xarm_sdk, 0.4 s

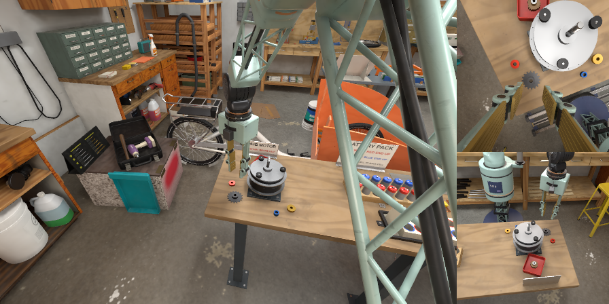R 658 433 174, 0 -1 -100, -37 -93 1, 46. Base. Camera 61 241 732, 74 29 -60, 36 -93 0
arm.set_servo_cartesian([657.8, 432.5, 173.6, 179.3, -0.5, -21.9])
arm.set_gripper_position(221)
base.move(0.0, 0.0, 0.0)

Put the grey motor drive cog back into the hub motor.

arm.set_servo_cartesian([654.2, 438.6, 83.1, 179.9, -0.1, 16.7])
base.move(0.0, 0.1, 0.0)
